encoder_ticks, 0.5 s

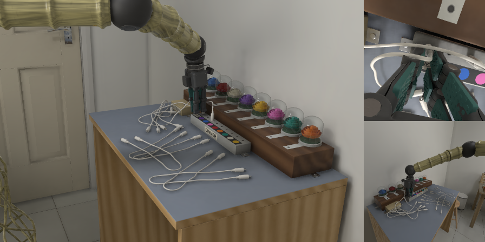R joints 93 12 65 73 -85 -63 49, 874 68 67, 11 2 -99, 21 -98 0, 11. Torso joints 716. Base. Camera 460 -1413 591, 22 91 -35, 97 -23 1
3103,2187,2789,2882,1083,1326,2601,11,716,0,0,2048

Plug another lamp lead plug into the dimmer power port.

3105,2193,2768,2911,1037,1375,2644,0,716,0,0,2048
